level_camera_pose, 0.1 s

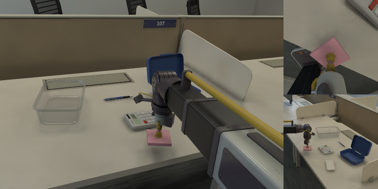R 91 490 688, 0 100 0, 38 0 93, 0. Camera 544, 3 44 90, 100 -7 0
R523622422500600500538500593000

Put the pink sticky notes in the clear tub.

R520622423
